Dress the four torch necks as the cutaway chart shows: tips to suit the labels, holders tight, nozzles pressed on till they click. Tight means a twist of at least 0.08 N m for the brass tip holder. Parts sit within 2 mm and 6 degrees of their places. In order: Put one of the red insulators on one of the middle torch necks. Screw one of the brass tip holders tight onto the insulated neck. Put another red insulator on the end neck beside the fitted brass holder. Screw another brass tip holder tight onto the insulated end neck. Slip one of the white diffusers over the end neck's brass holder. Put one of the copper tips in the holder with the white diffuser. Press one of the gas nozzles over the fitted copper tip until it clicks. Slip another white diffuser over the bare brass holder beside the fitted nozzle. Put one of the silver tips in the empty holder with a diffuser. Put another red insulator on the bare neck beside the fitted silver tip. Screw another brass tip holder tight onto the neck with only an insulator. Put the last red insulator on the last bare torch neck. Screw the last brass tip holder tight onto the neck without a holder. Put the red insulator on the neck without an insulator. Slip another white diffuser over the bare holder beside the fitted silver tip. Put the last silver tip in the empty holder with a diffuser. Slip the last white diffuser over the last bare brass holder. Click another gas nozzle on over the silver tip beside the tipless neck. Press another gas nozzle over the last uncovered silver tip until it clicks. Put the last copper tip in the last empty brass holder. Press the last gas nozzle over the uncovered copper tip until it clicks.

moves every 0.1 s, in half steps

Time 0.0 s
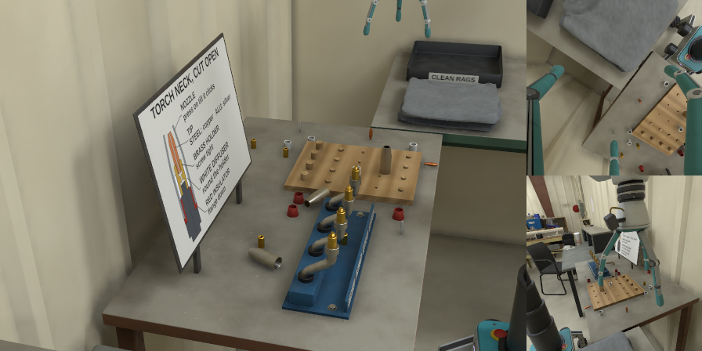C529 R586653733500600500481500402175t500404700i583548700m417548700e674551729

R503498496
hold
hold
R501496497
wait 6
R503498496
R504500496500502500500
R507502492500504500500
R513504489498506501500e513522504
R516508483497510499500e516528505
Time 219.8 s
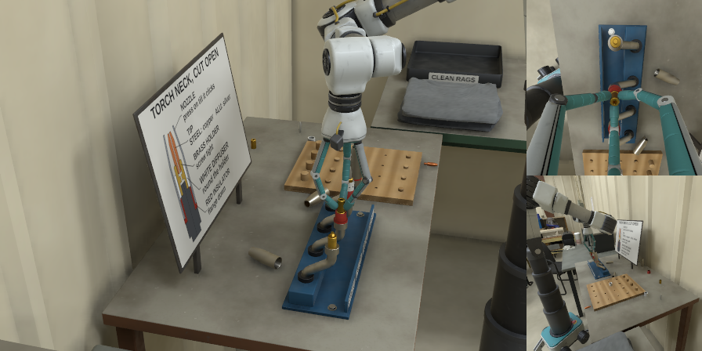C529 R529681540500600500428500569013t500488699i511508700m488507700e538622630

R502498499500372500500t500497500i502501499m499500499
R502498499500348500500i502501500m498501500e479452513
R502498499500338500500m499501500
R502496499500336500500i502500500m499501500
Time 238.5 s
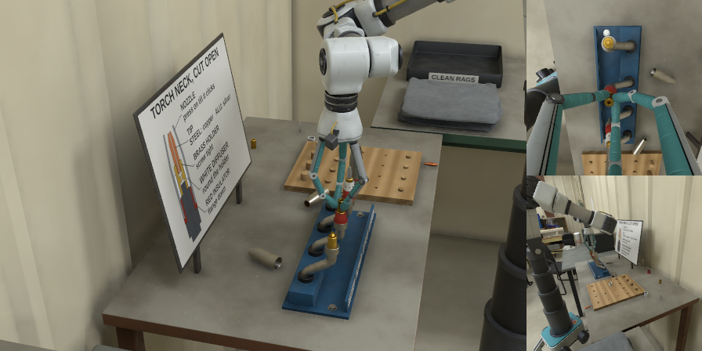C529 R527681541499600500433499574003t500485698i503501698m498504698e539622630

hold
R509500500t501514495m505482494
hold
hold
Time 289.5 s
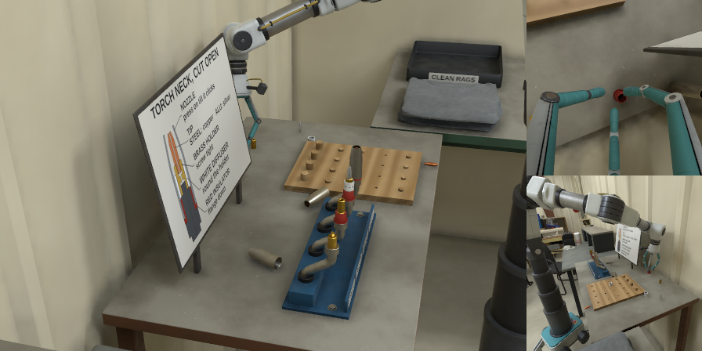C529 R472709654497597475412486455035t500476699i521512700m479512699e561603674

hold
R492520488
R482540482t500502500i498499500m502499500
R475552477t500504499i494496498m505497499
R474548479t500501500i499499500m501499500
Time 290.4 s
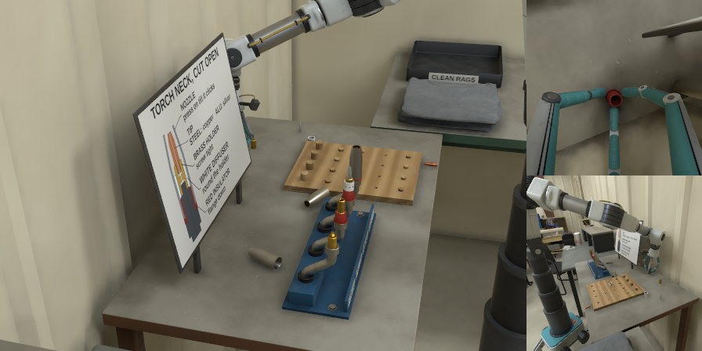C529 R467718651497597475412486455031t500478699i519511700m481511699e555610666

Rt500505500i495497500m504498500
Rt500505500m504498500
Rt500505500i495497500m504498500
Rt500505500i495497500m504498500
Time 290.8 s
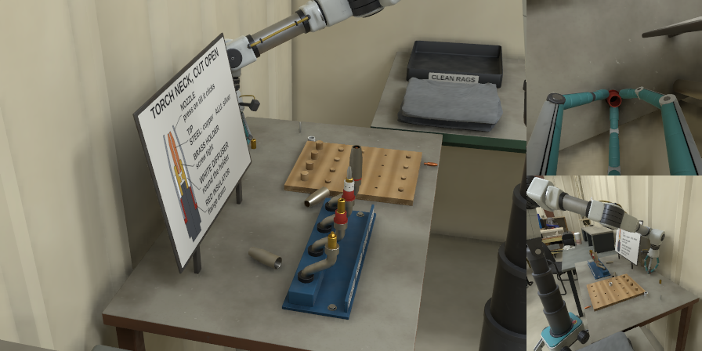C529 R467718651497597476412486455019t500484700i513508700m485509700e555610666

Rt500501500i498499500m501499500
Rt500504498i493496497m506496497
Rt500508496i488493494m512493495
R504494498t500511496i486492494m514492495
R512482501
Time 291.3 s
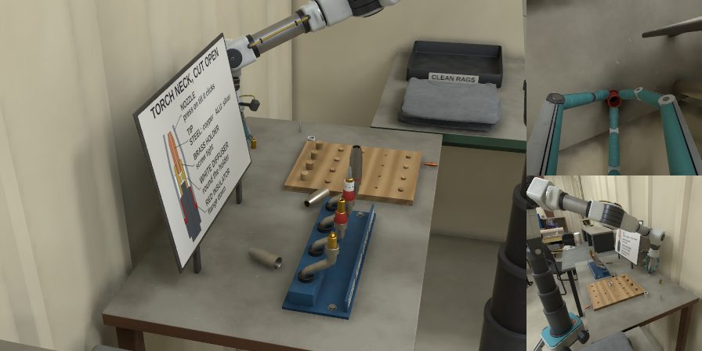C529 R467718651497597476412486455017t500485699i512507699m486508699e555610666

R520468508
R530452514m514493495
R536444518
R530454512
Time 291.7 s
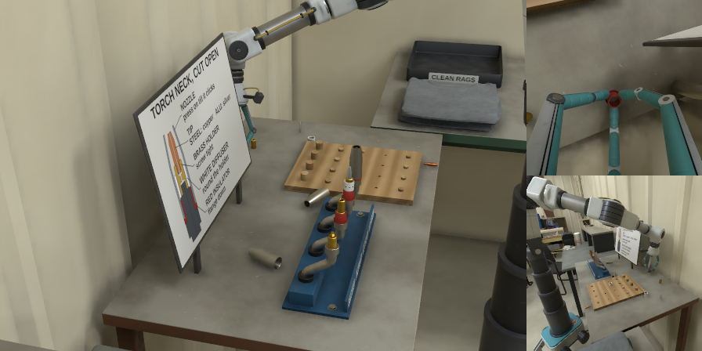C529 R470713653497597476412486455017t500485699i512507699m486508699e559606671

R519470506
hold
hold
hold
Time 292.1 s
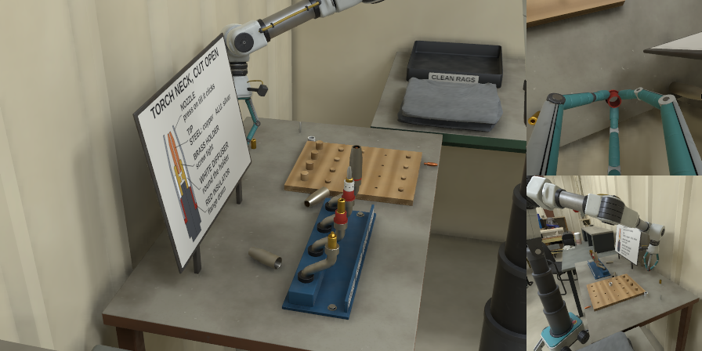C529 R472710654497597476412486455017t500485699i512507699m486508699e561604674

hold
R504496498
hold
R504496498
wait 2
R522478500
R543460501
R573446499503500501500
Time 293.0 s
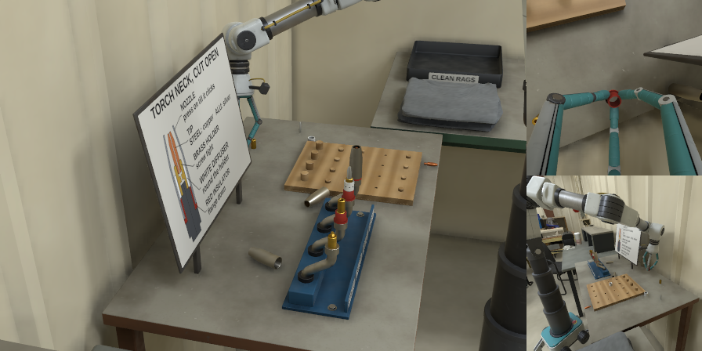C529 R474708654497597476412486455017t500485699i512507699m486508699e563602677

R594444491
R601448465
R596450432502498499500
R581456399
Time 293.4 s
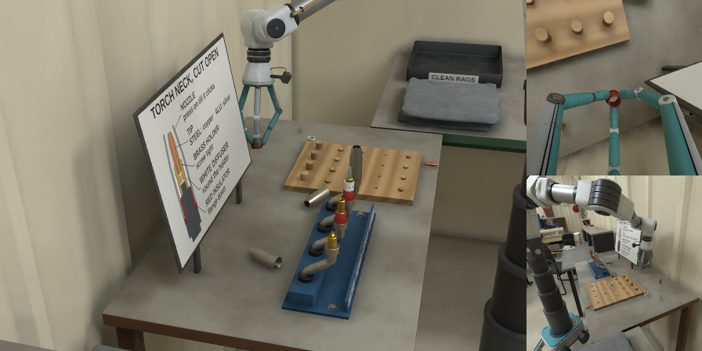C529 R488700650496597477412486454017t500485699i512507699m486508699e574592686

R565460376
R552464362502500499500e495494498
R544466355i488491495m514492494
R537468351502500499500
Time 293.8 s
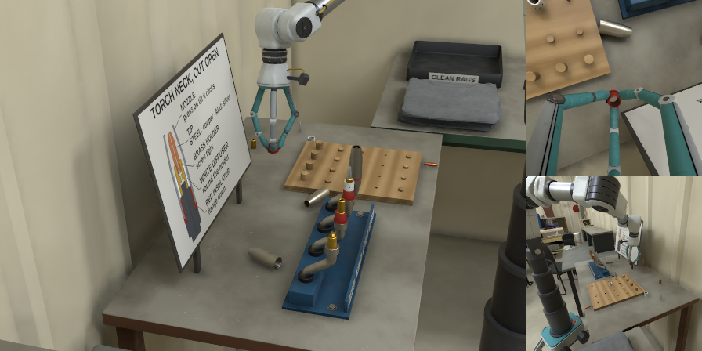C529 R497694630497598479412487454017t500485699i512507699m486508699e576590687

R537468351
R536468352
R536468352502500499500
R536468352
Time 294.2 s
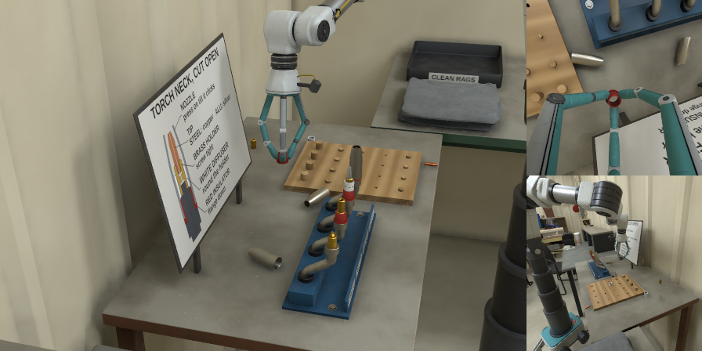C529 R502689607497598479412488454017t500485699i512506699m487508699e570595683

R535470351502500499500i487493495
R535468351e439544441
R537468351502500499500e436542434
R536468352503500501500m513491495e431540425
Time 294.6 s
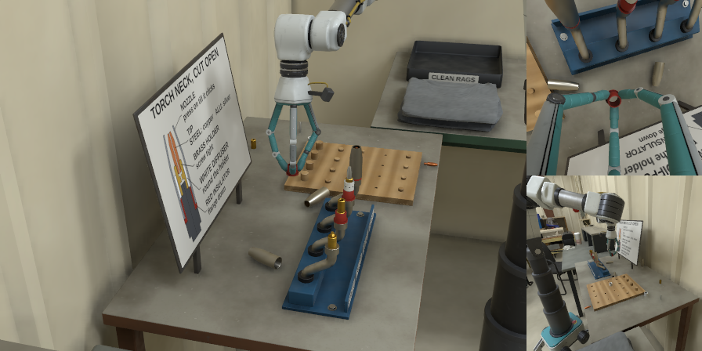C529 R508685584498598481412489454017t500485699i512507699m487508699e560603674

R536468352503500501500
R536470352
R536468352503500501500
R536468352
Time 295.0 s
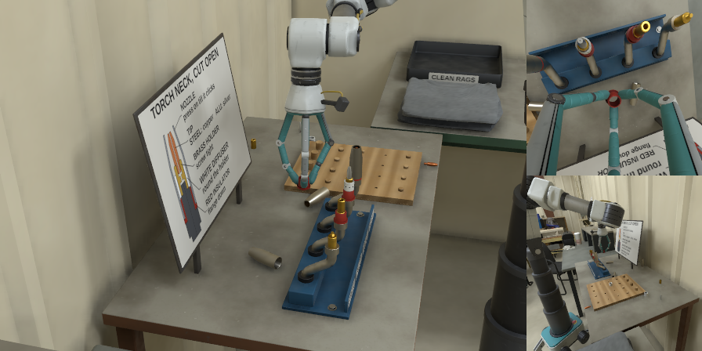C529 R513680561497598482412489454017t500485699i512507699m486507699e549610659

R536470352503500501500
R537472351
R538474353503500501500
R539482360e454518373
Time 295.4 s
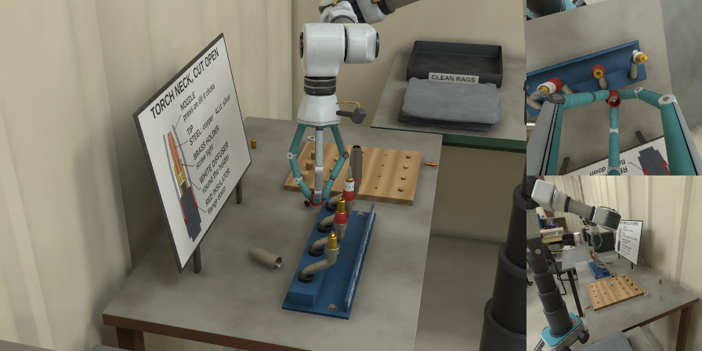C529 R518676538497599483412490454017t500485699i512507699m486507699e539616639

R538492371
R535508400
R529520429500500500500
R521520461
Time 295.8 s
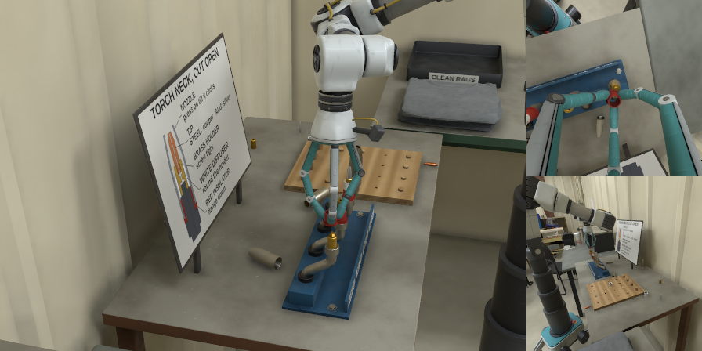C529 R523677521497599484412490453017t500485699i512507699m486507699e534619622

hold
hold
hold
hold
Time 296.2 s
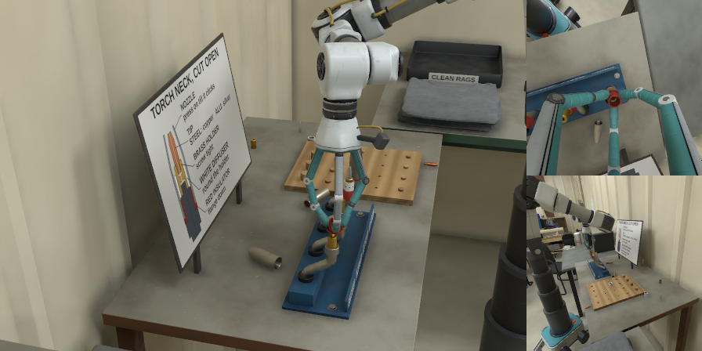C529 R524679519497599484412490454017t500485699i512507699m486507699e535620620

hold
hold
R502498499
R502500499
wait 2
R500500500
R496502500502500499500
R494506501501500497500
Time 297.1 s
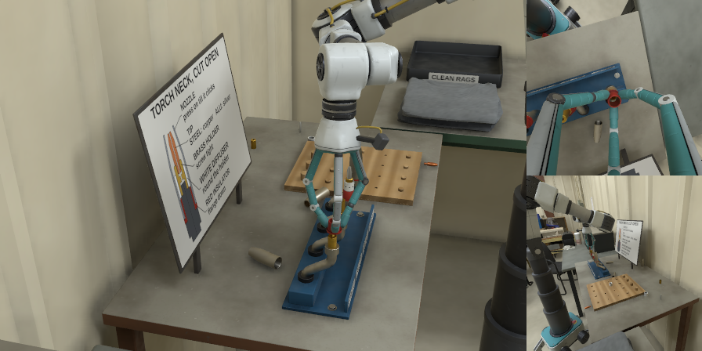C529 R524679519497599484412490454017t500485699i512507699m486507699e535620621

R496508500
R499510498
R502512499
R504514498t500509498i488492495m514493495
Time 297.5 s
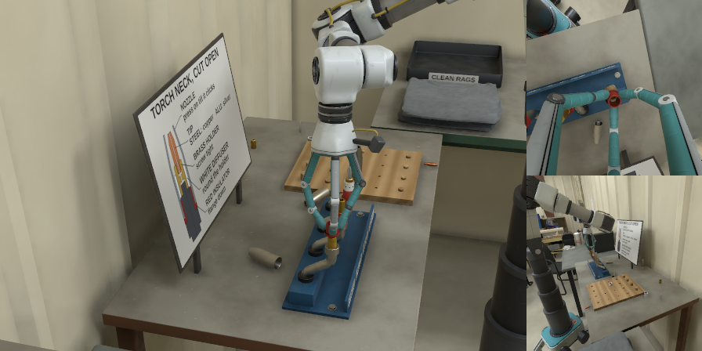C529 R523681519499599484412491454017t500485699i512507699m486507699e535620621

R504514498
R504514498
R502514499
R502514499
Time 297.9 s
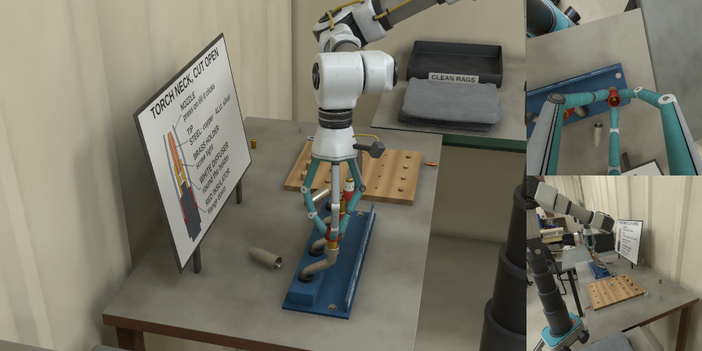C529 R523683519499599484412491453017t500485699i513506699m487508699e536622621

R502512499
R502512499
R502512499t500510497i487493495m512492495
R502514499
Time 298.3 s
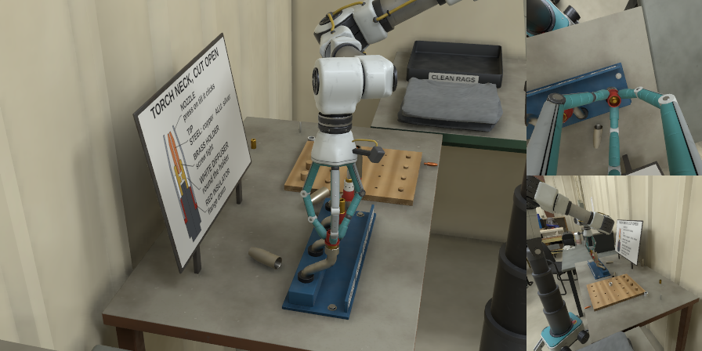C529 R523685519499599484412491453017t500485699i513506699m487508699e536623621

R502514499
R502512499
hold
hold
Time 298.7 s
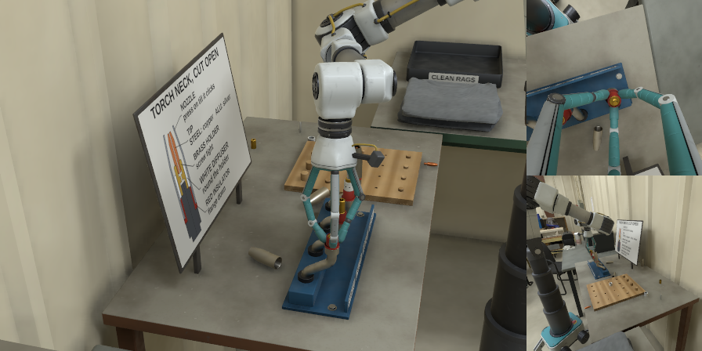C529 R523687519498599484412491453017t500485699i513506699m487507699e537623621

hold
R502500499t500506498i493496497m507495497
Rt500501500i499500500m501500500
R502496499t500499500i501500500m499500500
R502490499t500498500i501501500m499501500
R499466498t500498500i501501500m498501500
R496442502t500501500i499500500m500500499
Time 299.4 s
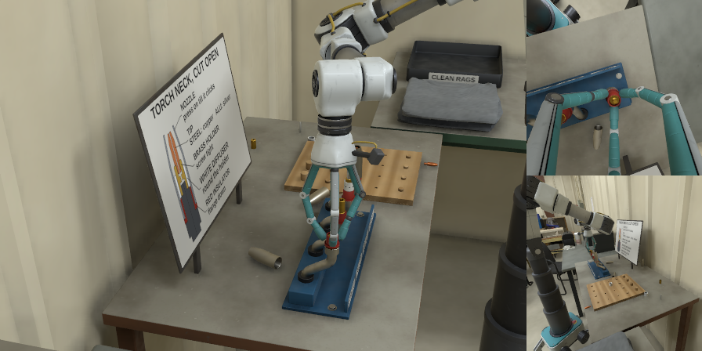C529 R523685519499599484412491453022t500482699i515508699m485509699e536623621

R489426510501496502500t500499500i501500500m499500500
R484426526501492502500
R479440555503486501500e491456549
R478456585504482503500t500499500i502502500m499501500e502456580
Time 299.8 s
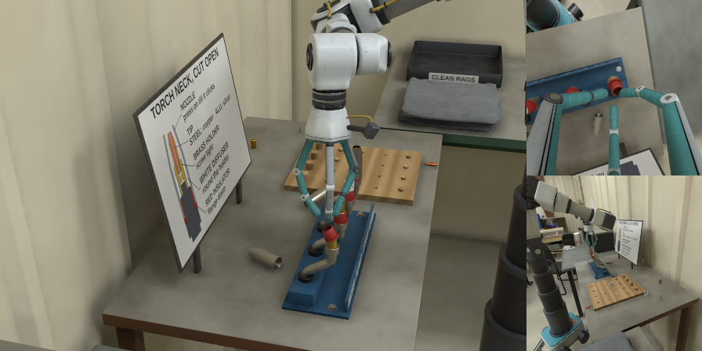C529 R520675524498599485414491449023t500481699i516508699m484509699e534618624

R477470615504478503500
R480482633504476503500m499501501
R478488643504474503500
R480492647505472502500
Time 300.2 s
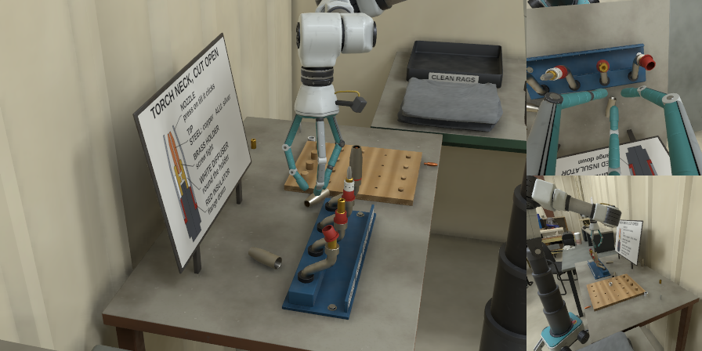C529 R516672545498599486422490439026t500481699i517510699m483510700e538611641

R480494647506472504500
R481494646506472504500
R481494646506472504500
R480494647505472502500
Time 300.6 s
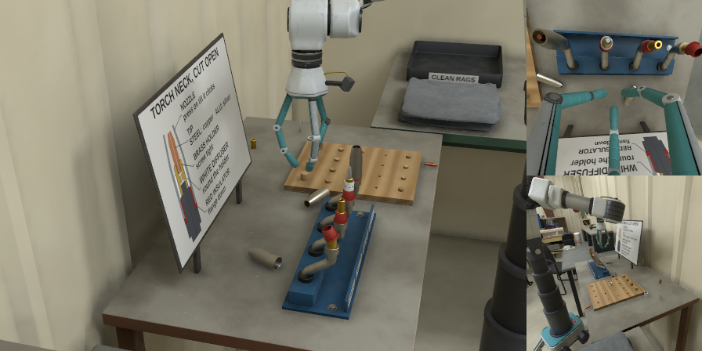C529 R512671569498599489432491427026t500480699i517510699m483510700e547605659

R480494647505472502500e573442600
R478494648505472502500e576442594
R480492647505472502500e576440585
R480492647505472502500
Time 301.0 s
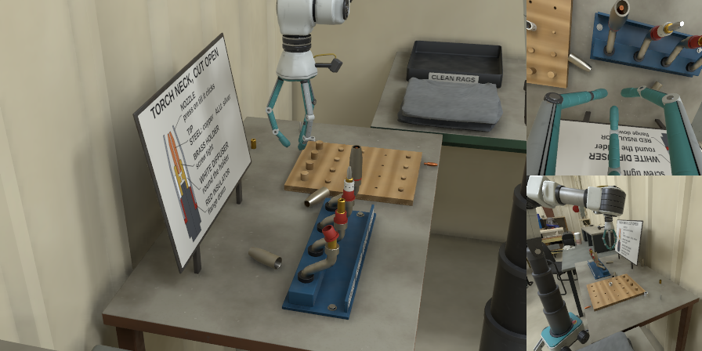C529 R509671592499600491444492417026t500481699i517510699m483510700e558596674

R480494647505472502500
R480496647505472502500
R477502646505472502500
R474510645504472503500
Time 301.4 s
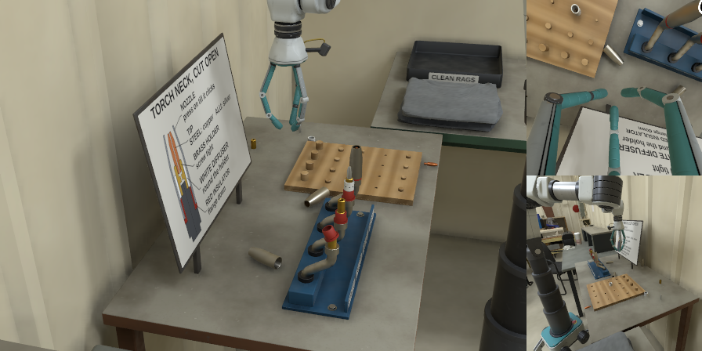C529 R505671616500600493458493410026t500481699i517510699m483510700e569589684

R471524642505472502500
R466536638505472502500
R463548635505472502500
R461558632505472502500
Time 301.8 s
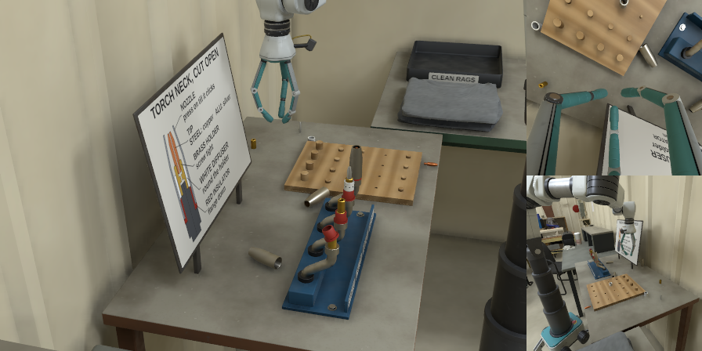C529 R499677638500600495472495404026t500480699i517510699m483510700e576585688

R458564626505472502500
R459568623505472502500
R458570622505472502500
R458572622505472502500
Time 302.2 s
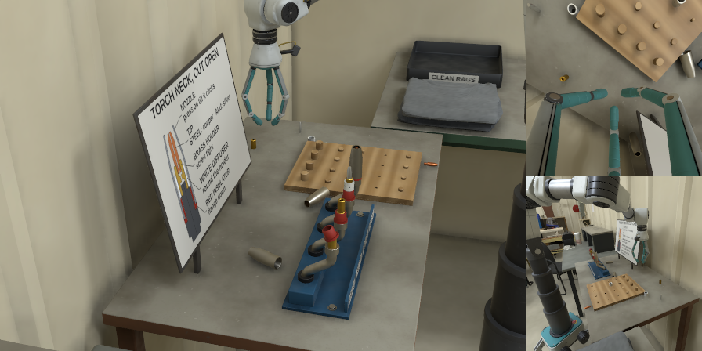C529 R492688658501600497487497401026t500480699i517510699m483510700e576587688

R459572623505472502500
R458572622505472502500e470532477
R463570615505474502500e462536472
R464566603505476502500e459536467
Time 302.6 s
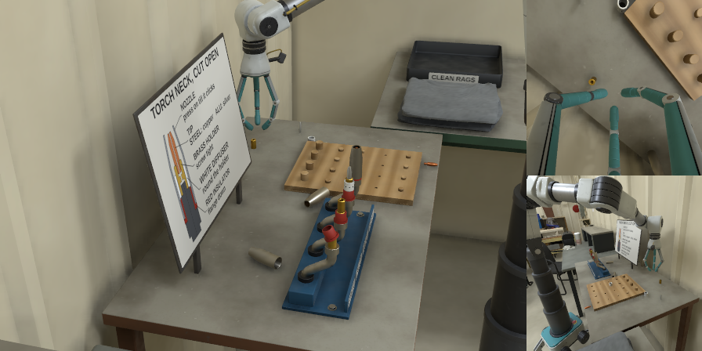C529 R485700677501600499502499400026t500480699i517510699m483510700e572592685

R474558582
R481548561504490503500
R491530536
hold
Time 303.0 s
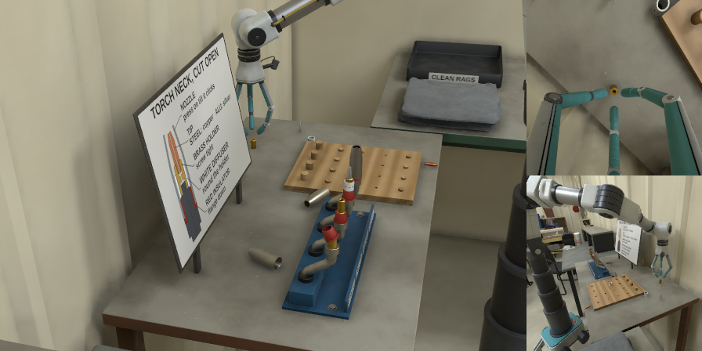C529 R482708687501600500508500400026t500480699i517510699m483510700e567596681

hold
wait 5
R503496496
hold
hold
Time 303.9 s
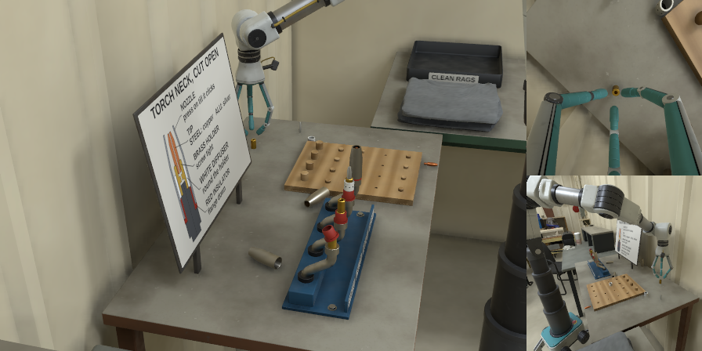C529 R482708687500600500508500400026t500480699i517510699m483510700e567597681

R506516495
R508538494t500502500i498499500m501499500
R509550496t500504499i495497498m506497498
R508546498t500501500i499500500m501499500
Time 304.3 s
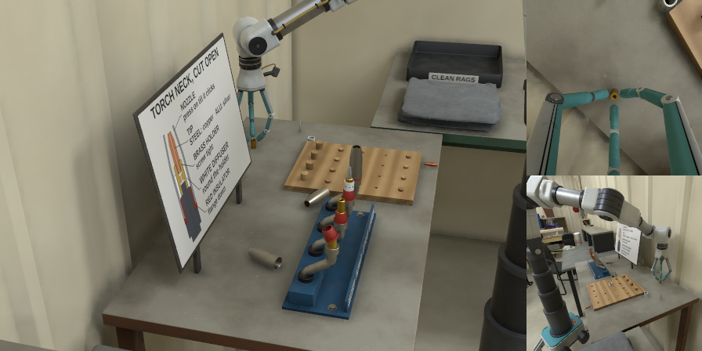C529 R482714687500600500508500400019t500483699i514508698m486508699e566599679

R505530497
Rm498501501
hold
Rt500502500i498499500m503499500
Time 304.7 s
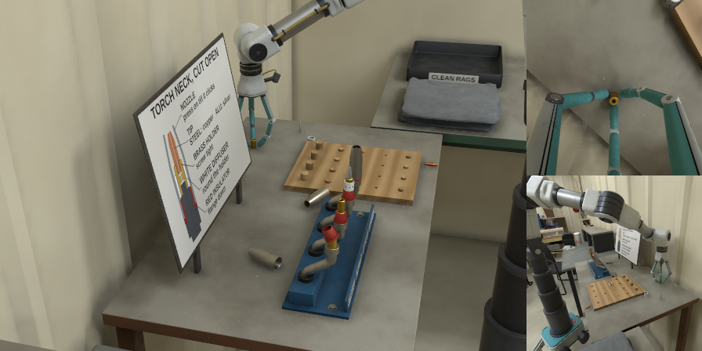C529 R483717687500600500508500400023t500482699i516509699m485508700e565601678

Rt500505500i496498500m505498500
Ri496498500m505497500
Rt500505500i496498500m505497500
Rt500505500i496498500m505497500
Rt500500499i496497500m500500499
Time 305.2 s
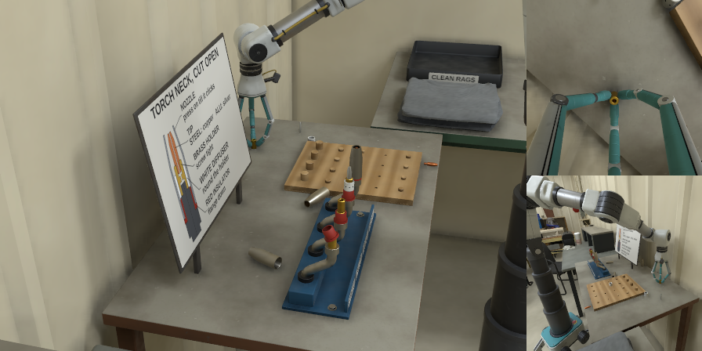C529 R483717687500600500508500400012t500488700i511507700m490506700e565601678

Rt500503499i497498499m505497498
Rt500508497i492495496m510494495
Rt500509497i491495496m512493496
R504484498m510493496
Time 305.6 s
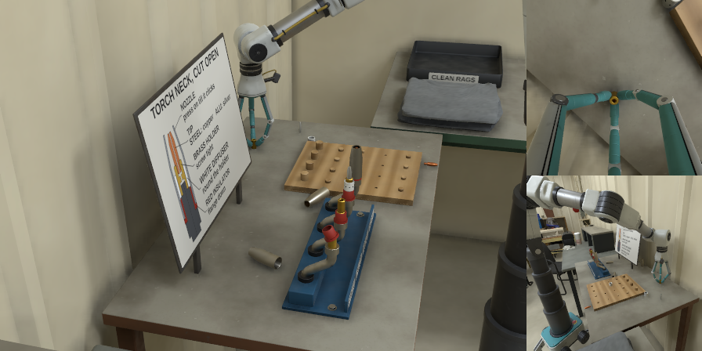C529 R483717687500600500508500400010t500488699i510506699m491506699e565601678

R504468498
R502452499
R504444498
R503454496
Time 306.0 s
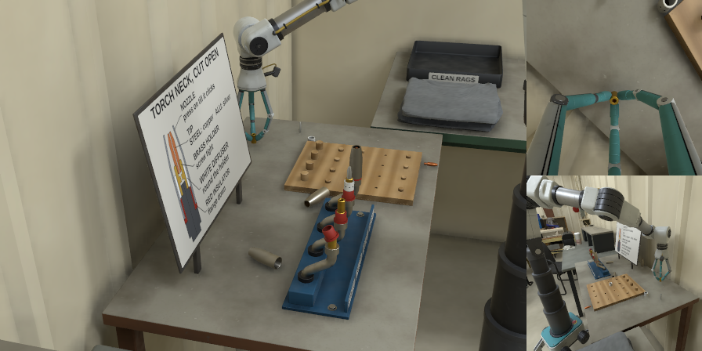C529 R483712687500600500508500400010t500489699i510506699m491506699e567598680

hold
hold
hold
hold
